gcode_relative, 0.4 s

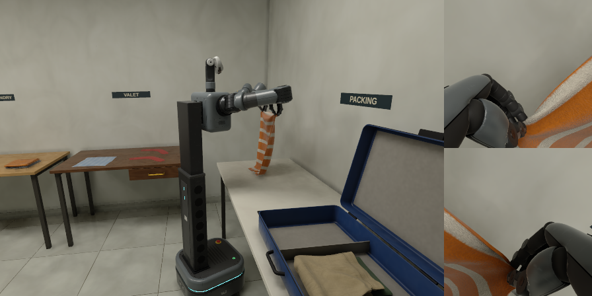R 502 -133 509, 15 -6 -99, 95 -28 16, 0, tips 20 42 121, 25 61 126, 6 58 125, -13 51 121. L 601 138 505, 15 -4 -99, -91 40 -15, 0, tips 18 -45 120, 25 -59 125, 6 -60 126, -13 -52 121. Base. Camera -735 -1499 723, 48 84 -25, 86 -50 -2

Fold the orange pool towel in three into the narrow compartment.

T1 G91 G1 X0.1 Y0.9 Z39.6 A0.0 B0.0 C0.0 S0.0
T2 G91 G1 X-0.1 Y0.6 Z38.8
